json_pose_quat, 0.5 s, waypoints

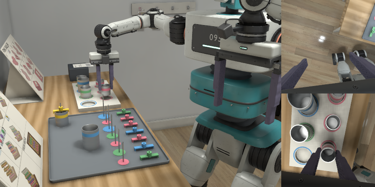R 223 -544 874, 0 0 -100, -91 41 0, 43. L 362 247 1056, 0 0 -100, 0 -100 0, 128. Base. Camera 991 607 1351, -61 -71 -35, -76 65 -1
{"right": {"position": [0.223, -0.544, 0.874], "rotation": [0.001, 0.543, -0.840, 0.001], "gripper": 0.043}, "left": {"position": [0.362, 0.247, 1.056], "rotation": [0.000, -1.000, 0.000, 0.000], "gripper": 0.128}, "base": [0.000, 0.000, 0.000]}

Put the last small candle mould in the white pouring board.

{"right": {"position": [0.222, -0.545, 0.866], "rotation": [0.000, 0.542, -0.840, 0.001], "gripper": 0.034}}
